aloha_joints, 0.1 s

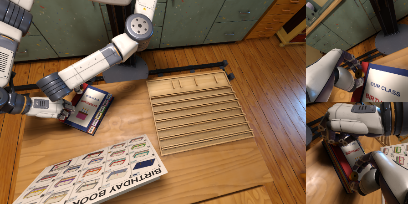R joints 70 8 -51 33 87 -92 -90, 655 -81 71, 0 0 -100, -32 95 0, 29, tips 15 24 124, 24 69 125, 6 69 125, -10 40 66, -22 39 60. L joints 74 -1 -79 45 107 -97 -105, 538 -53 69, 0 -1 -100, 88 48 0, 18, tips 15 -29 124, 24 -63 125, 6 -61 125, -10 -43 56, -22 -42 51. Torso joints 657. Base. Camera 815 269 656, -40 3 -92, -11 99 8
[1.296, -0.020, -1.378, 0.786, 1.863, -1.688, -1.835, 0.19, 0.015, -0.029, 0.124, 0.024, -0.063, 0.125, 0.006, -0.061, 0.125, -0.010, -0.043, 0.056, -0.022, -0.042, 0.051, 1.223, 0.139, -0.893, 0.572, 1.515, -1.598, -1.579, 0.30, 0.015, 0.024, 0.124, 0.024, 0.069, 0.125, 0.006, 0.069, 0.125, -0.010, 0.040, 0.066, -0.022, 0.039, 0.060, 0.657, 0.000, 0.000, 0.000]

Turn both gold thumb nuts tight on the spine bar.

[1.296, -0.013, -1.377, 0.800, 1.863, -1.688, -1.828, 0.03, 0.015, -0.040, 0.121, 0.023, -0.057, 0.123, 0.006, -0.055, 0.122, -0.010, -0.043, 0.056, -0.021, -0.041, 0.052, 1.222, 0.141, -0.893, 0.578, 1.515, -1.598, -1.576, 0.31, 0.015, 0.025, 0.124, 0.024, 0.069, 0.125, 0.006, 0.068, 0.125, -0.010, 0.040, 0.065, -0.022, 0.039, 0.060, 0.658, 0.000, 0.000, 0.000]
